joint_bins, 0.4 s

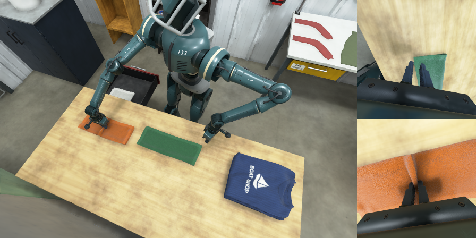R joints 69 15 -103 27 -83 62 -7, 608 -254 820, 3 -1 -100, 34 -94 2, 11. L joints 43 100 -84 135 -124 51 139, 257 378 921, 17 0 -98, 98 0 17, 17. Torso joints 494. Base. Camera 652 517 1936, -34 -32 -88, -65 76 -3

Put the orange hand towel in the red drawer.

146 149 124 172 123 139 150 12 128 128 128 128 128 128 128 39 128 128 128 128
